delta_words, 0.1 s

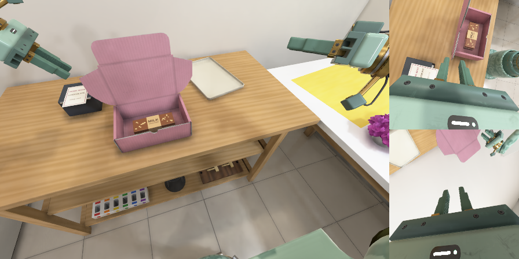R 211 152 352, -80 11 59, -58 -41 -71, 24. L -350 239 399, 54 82 19, 32 1 -95, 24. Base. Camera 464, 0 78 63, 100 0 0

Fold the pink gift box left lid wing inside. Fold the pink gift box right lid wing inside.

R right 17 up 27 away 47 tipnear 9 cw 18 tipleft 17 L right 0 B500500500
